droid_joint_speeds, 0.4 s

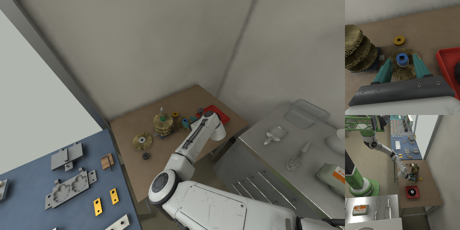R joints -41 45 104 104 11 -76 100, 837 -159 57, 82 6 -57, 7 -100 0, 56. Torso joints 582. Base. Head -31 50. Camera 508 155 649, 55 -33 -77, -52 -86 0

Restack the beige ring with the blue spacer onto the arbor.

[0.10, -0.01, -0.07, -0.27, 0.01, 0.20, -0.03, 0.64, 0.000, 0.000, 0.000, 0.000, 0.00, 0.00]
